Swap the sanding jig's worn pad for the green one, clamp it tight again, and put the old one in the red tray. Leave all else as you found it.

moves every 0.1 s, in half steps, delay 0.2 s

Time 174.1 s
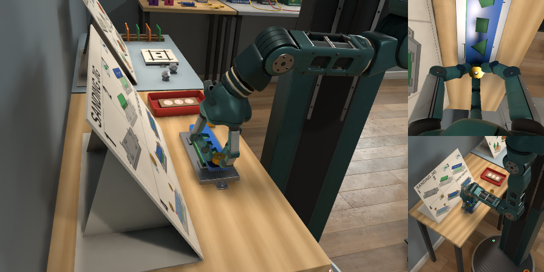C531 R517594388500600500597500478021t500481650i517510650m484509649e597530403

R504498502500612497500
R504498502500612497500
R503498500502612499500
R504496502502596499500t500522488i471483480m527485482
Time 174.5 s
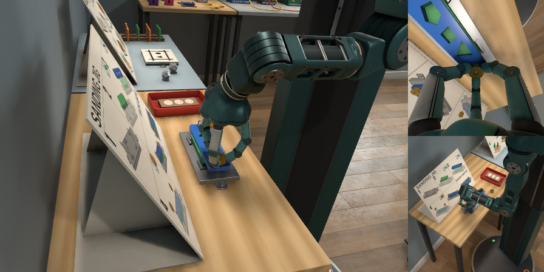C531 R516594388500600499555499417021t500481650i517510650m484509649e588531399

R504496502500556497500t500504499i494497498m505497498
R503498500500520497500t500499500i500500501m499500500
Rt500499500i501500500
R503500500500480500500t500499499i501501499m499500499
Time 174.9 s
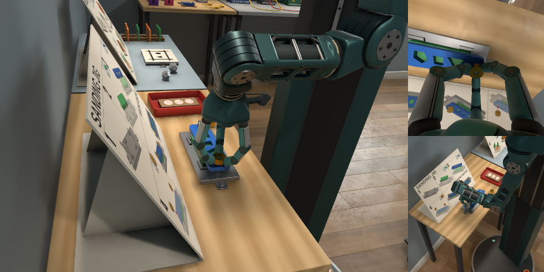C531 R516594388500600500494500400022t500480650i517510651m484510650e577529395

R503500500500440500500t500498499i502501499m499500499
R502500499500406500500t500496499i503502499m498501499
R502498499500390500500t500497500
R500498500498388501500i502501500m498501500
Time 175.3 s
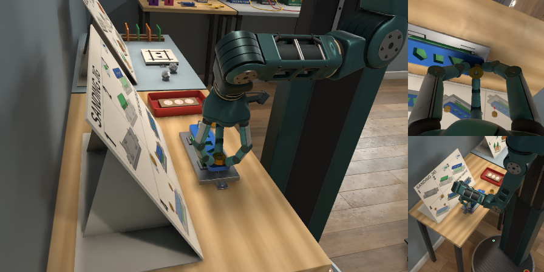C531 R517594388500600500510500401028t500478650i519511650m480511650e579530396

R501498502500388503500t500498502i503502502m497502502
R498498501500390503500t500497502i503502502m496502502
R497498500500398503500t500496502i503502502m496502502
R497498500498408504500t500500501i500500501m499501501
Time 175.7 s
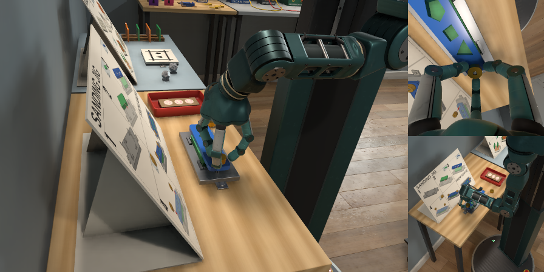C531 R517594388502600500577499437034t500474650i522513650m479512650e591531401

R498500501498440504500t500504501i497498501m505497501
R498498501500474503500i496498500m508496501
Rt500505500i495497500m504498500
Rt500505500i495497500m504498500
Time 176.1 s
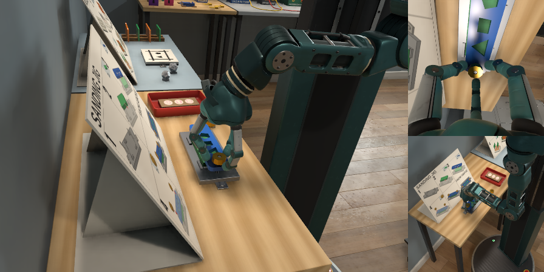C531 R517594388500600500600500494038t500473652i524514653m476514652e599530402

R500500500498502501500t500505498i495497498m506497497
R500500500500508500500t500513494i484491491m518490491
R500500500499538498500t500515492i483490489m520489488
R500500500499572498500t500516492i482490489m521488488
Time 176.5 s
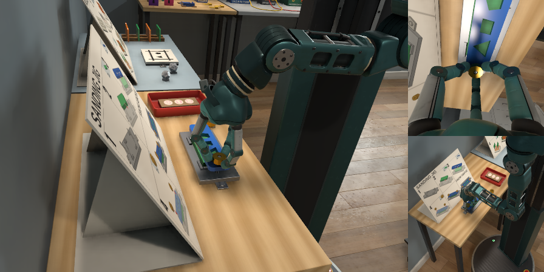C531 R517594388500600500600500496026t500478653i518511653m482511653e599530402

R501500502500594500500t500518491i480488488m522487486
R501500502502604499500t500519490i478487486m524486484
R501500502502608499500t500522488i475485483m528484481
R501500502502610499500t500524486i472484480m531482478
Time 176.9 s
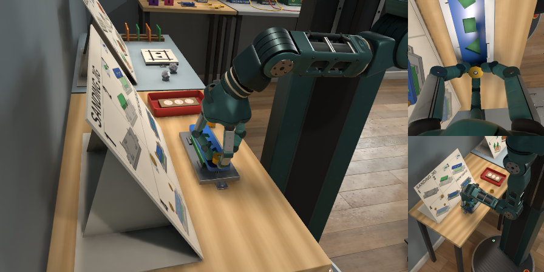C531 R517594388500600499589499454023t500480652i517510651m483510652e595531402

R503498500502610499500t500526485i470482477m532481475
R503498500500610497500t500525486i470483479m531482477
R503498500500584497500t500512494i485491491m516490491
R504498502502542499500t500499500i500500501m500500501
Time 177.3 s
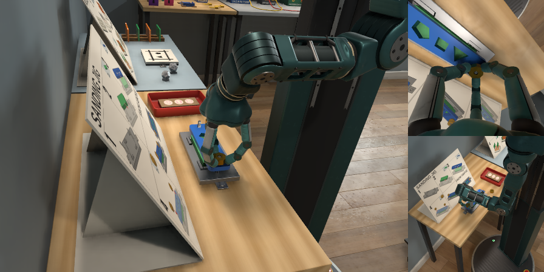C531 R517594388499600500531500405022t500480651i517510651m484509651e583530397

Ri501500500m499500500
R503498500500498500500t500498500i501501500m499501500
R503500500499468498500t500498500i501501499m499500499
R502500499499428498500t500497500i503501500m499501499
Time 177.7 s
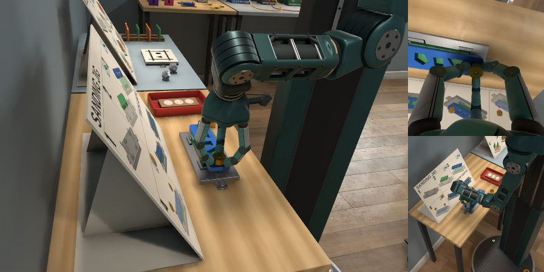C531 R517594388500600500492500400026t500478651i518510652m482511652e577529395

R502500499500400500500t500494500i506503500m494504499
R500500500500390503500t500494501i506504501m493504500
R501500502500388503500i505503501m495503501
R500498500498388501500
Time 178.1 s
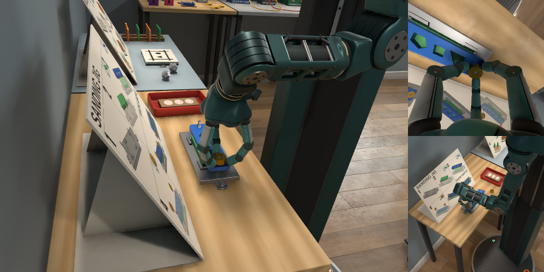C531 R517594388501600500534500406032t500475652i521512651m479512652e583530397

R498498501498392501500t500499500
R497498500500400503500t500499500
R497498500498416504500t500504500i497498500m503498500
R497498500498450504500t500510500i492496500m508495500
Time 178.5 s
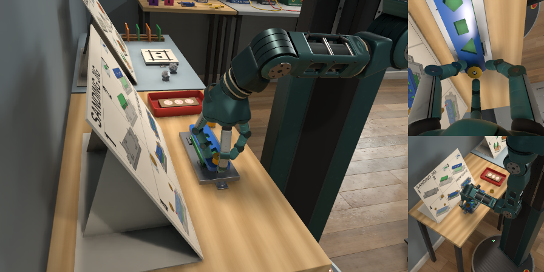C531 R517594388502600500591498458043t500471652i525515652m474515652e595531402

R498498501500480503500t500506498i493496497m508496497
Rt500501500i499500500m501500500
R500500500t500499500i498499500m502499500
Rt500498501i499499502
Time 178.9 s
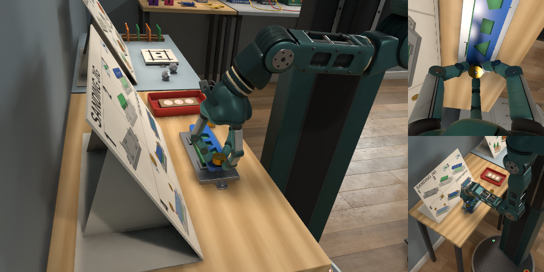C531 R517594388500600500600500498029t500477652i520511652m480512652e599530402

Rm503498501
Rt500508497i491495496m509495496
Rt500524488i473484481m528484481
R500502500t500534479i462478466m539478466
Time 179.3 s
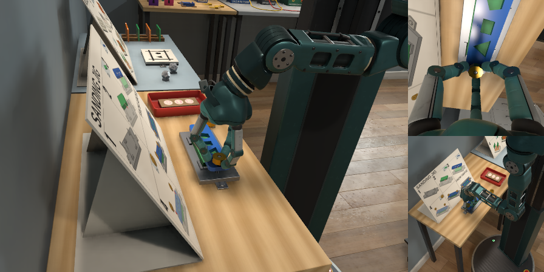C531 R517594388500600500600500498028t500475652i518511653m481511653e599530402

Rt500528484i467481474m533481474
Rt500523488i471483479m529483479
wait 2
R500500500499536498500
R500500500499574498500
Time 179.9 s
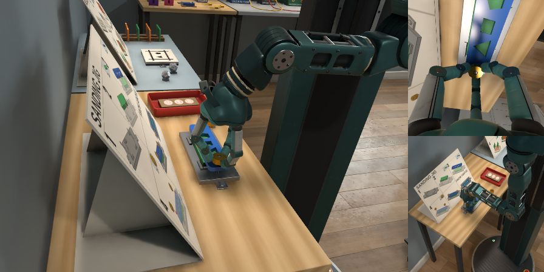C531 R517594388500600500600500498022t500480651i516509651m484509651e599530402

R500500500500594500500
R500500500502602499500t500527484i467481474m533482474
R500500500502608499500t500530482i464480470m536480470
R501500502500610500500t500533479i461478465m539478465
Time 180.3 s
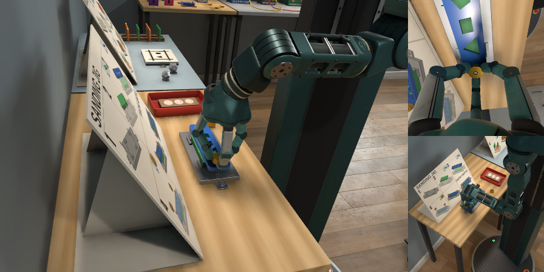C531 R517594388500600499586500449022t500480651i516509651m484509651e595531402

R501500502500610500500m539478465
R503500500500608497500t500531481i463479468m537479468
R503500500500582497500t500516493i479488488m520489488
R503500500500542497500t500499500i499500500m500500501
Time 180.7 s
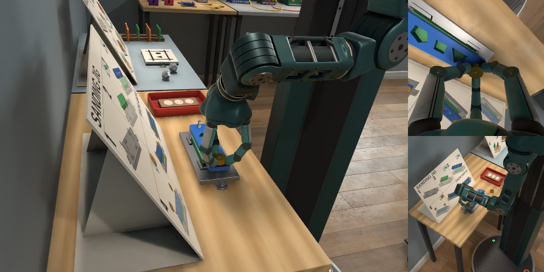C531 R516594388499600500524500403021t500481650i516510651m484509651e584530398

R503500500499514498500t500499500i501500500m499500500
Rt500498500m499501500
R503502500500500500500t500499499i501501499m499500499
Rt500497500i502501500m499501500
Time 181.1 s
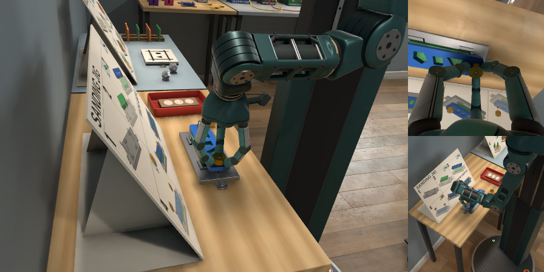C531 R517594388500600500495500400026t500478651i518510651m482511652e577529395

Rt500493501i507504501m494504500
Rt500493501m492504500
hold
R500496500t500498501i503502501m497502501
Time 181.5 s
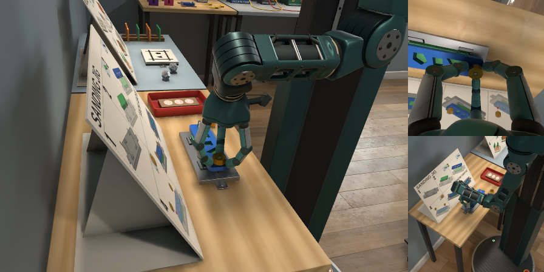C531 R517594388500600500495500400035t500473651i522513651m478513652e577529395

R500480500m500500501
R498466504500498500500
R497458528500492500500
R498460557501484502500
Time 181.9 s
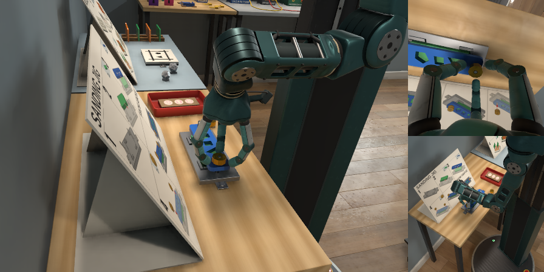C531 R517592388500600500495500400044t500470652i526515652m473515652e577530395

R498474582501476502500
R497490596501472502500
R497498603503472503500
R496498602503470503500
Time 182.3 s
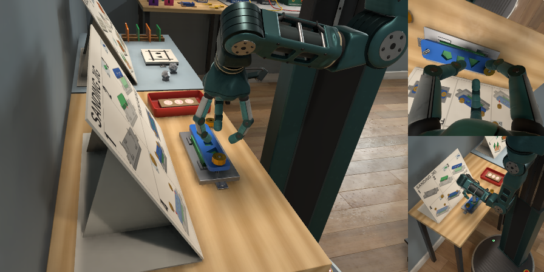C531 R516585401500600500509500400043t500470652i526515653m474515653e582530398

R496500602501470502500
R493500602501470502500
R495504603502470499500
R495508600502472499500
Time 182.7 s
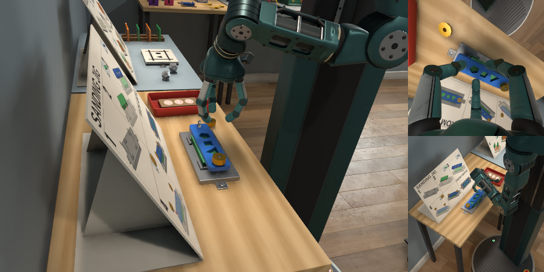C531 R515585423499600499529500404043t500470652i526515653m474515653e587531401

R497528583502476499500
R496546563501482502500
R498550535501490502500
R499540514501496502500
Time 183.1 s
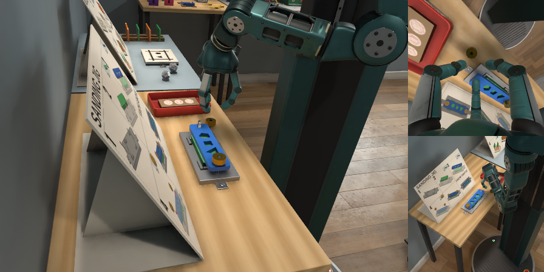C531 R515589442501600499547499412043t500470652i526515653m474515653e585530403

R498522501
hold
R500502500
hold
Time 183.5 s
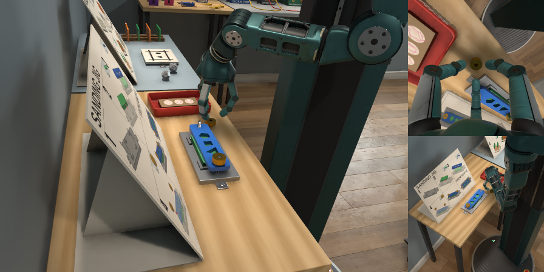C531 R514595445500600500550500413043t500470652i526515653m474515653e584530404

R500502500
R500514500500502500500
R501530502500506500500t500503500i497498500m503499500
R500536500t500505500i495497500m504497500
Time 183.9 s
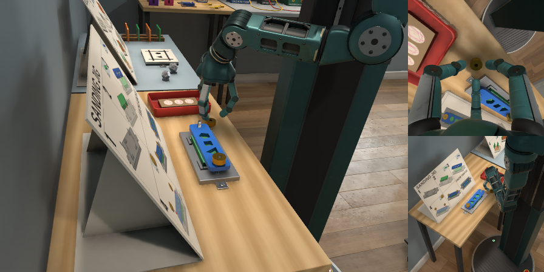C531 R514596445500600500549500413043t500470652i526515653m474515653e584530404

R500532500t500505500
R502520499t500505500i495497500m504497500
Rt500505500i495497500m504497500
Rt500505500i495497500m504497500
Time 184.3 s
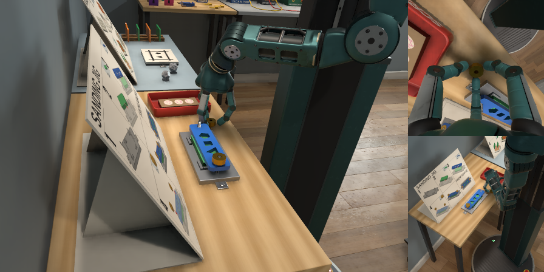C531 R515603445500600500547500412034t500475652i521512653m478513653e582530404

Rt500505500i495497500m505497500
Rt500500499i499500500m505497500
Rt500505498i493496497m506497497
R500498500t500510495i487492492m512493493
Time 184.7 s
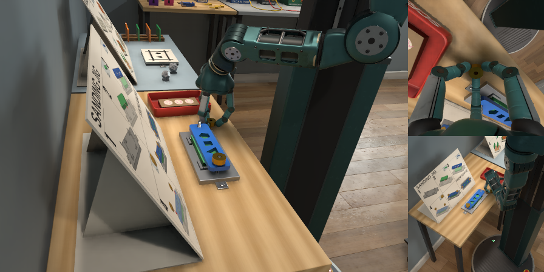C531 R515603445500600500547500412026t500479653i518510654m481511653e582530404

R500484500i487492493
R500464500
R496440493500494500500
R492424484500486500500
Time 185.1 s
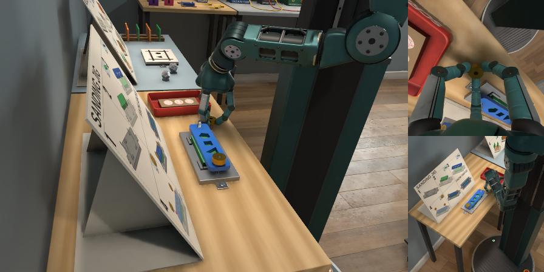C531 R515601445500600500547500412024t500480652i517510653m483510652e583530404

R488432473500476500500t500510496i486492493m512493494
R485450466500468500500t500511496i485491492m514492493
R482468463499466498500t500513495i483490491m515491492
R482478463500466500500
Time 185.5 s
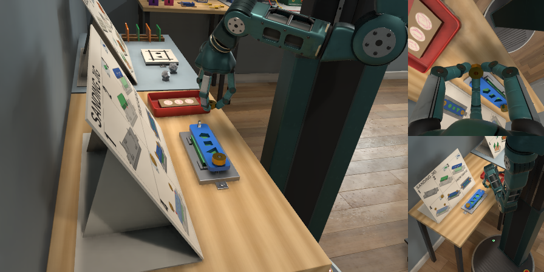C531 R513587441500600500558500418023t500480652i517510653m483510652e585530403

R482486463500466500500
R484490462500466500500
R482492463500466500500
R483494467500470500500
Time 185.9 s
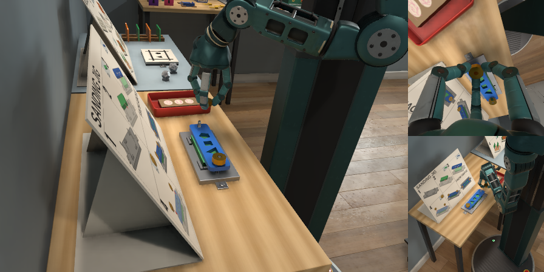C531 R509583433500600500576500435023t500480652i517510652m483510652e586531402

R488496476498478501500
R492496484497484500500
R498498491
hold
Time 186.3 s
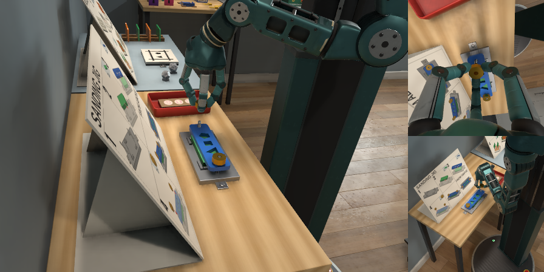C531 R506582427500600500587500451023t500480652i517510652m483510652e586531402

hold
hold
R500516500
R501532502
R501538502
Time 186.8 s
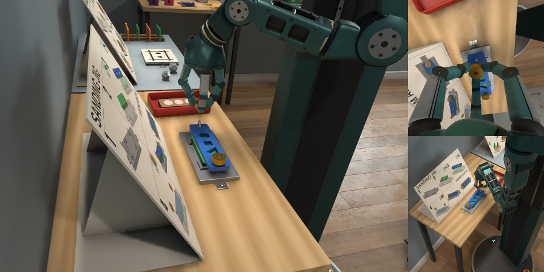C531 R506582426500600500588500453023t500480652i517510652m483510652e585531402

R501532502
R500524500
R500516500
R500508500501500502500
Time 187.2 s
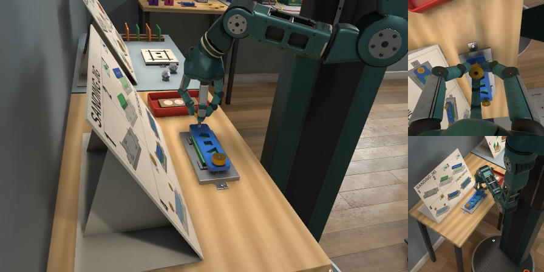C531 R506589426501600500588499453023t500480652i517510652m483510652e586531402

hold
hold
hold
R500504500
